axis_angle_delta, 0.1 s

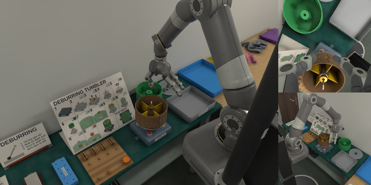R 563 -3 1030, 1 0 -100, -79 -61 -1, 43, tips 0 -34 176, 30 124 157, 0 32 178, -30 124 157. Base. Camera -245 574 1812, 67 -38 -64, -49 -87 -1

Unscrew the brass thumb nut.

position: -3.3 4.2 1.9; rotation: 0.00 0.12 -0.99 4.5; gripper: 4.4; thumb: 0.0 -0.1 0.0; index: 0.0 0.0 0.0; middle: 0.0 0.1 0.0; ring: 0.0 -0.1 0.1
base: 0.0 0.0 0.0
